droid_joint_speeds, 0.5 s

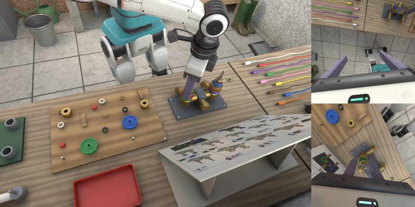R joints 107 22 -112 78 -71 79 19, 535 -125 945, 0 0 -100, -53 85 0, 42. L joints 144 50 -106 108 131 -104 59, 341 228 1179, 0 0 -100, 0 -100 0, 128. Torso joints 356. Base. Camera 771 -459 1429, -43 36 -83, 57 82 6

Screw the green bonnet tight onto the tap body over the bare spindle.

[0.10, -0.04, -0.16, 0.01, 0.13, -0.10, 1.98, 0.75, 0.00, 0.00, 0.00, -0.01, 0.00, 0.00, 0.00, 0.00, -0.002, 0.000, 0.000, 0.000]
